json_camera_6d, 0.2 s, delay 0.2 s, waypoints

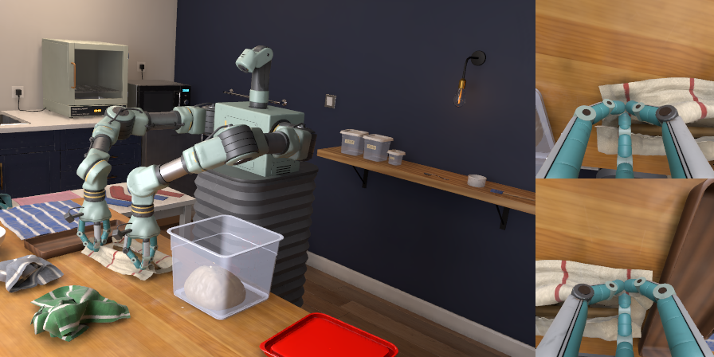R -512 202 1614, -7 96 27, -44 -28 86, 1, tips 0 -9 144, 8 2 143, -8 5 144. L -351 241 1518, -7 96 27, -100 -9 5, 2, tips 0 10 145, 8 -4 144, -8 -4 144. Base. Camera 1579, 9 -96 -25
{"right": {"position": [-0.512, 0.202, 1.614], "rotation": [-0.897, 0.058, -0.438, -0.436, -0.277, 0.856], "gripper": 0.001, "thumb": [0.000, -0.009, 0.144], "index": [0.008, 0.002, 0.143], "middle": [-0.008, 0.005, 0.144]}, "left": {"position": [-0.351, 0.241, 1.518], "rotation": [-0.070, 0.263, -0.962, -0.995, -0.085, 0.049], "gripper": 0.002, "thumb": [0.000, 0.010, 0.145], "index": [0.008, -0.004, 0.144], "middle": [-0.008, -0.004, 0.144]}, "base": [0.000, 0.000, 0.000]}

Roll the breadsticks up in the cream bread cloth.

{"right": {"position": [-0.502, 0.175, 1.619], "rotation": [-0.888, 0.035, -0.459, -0.452, -0.261, 0.853], "gripper": 0.001, "thumb": [0.000, -0.004, 0.142], "index": [-0.001, -0.001, 0.138], "middle": [0.001, -0.001, 0.139]}, "left": {"position": [-0.344, 0.215, 1.519], "rotation": [-0.051, 0.246, -0.968, -0.995, -0.093, 0.029], "gripper": 0.000, "thumb": [0.000, 0.003, 0.141], "index": [-0.002, 0.001, 0.138], "middle": [0.002, 0.001, 0.139]}, "base": [0.000, 0.000, 0.000]}
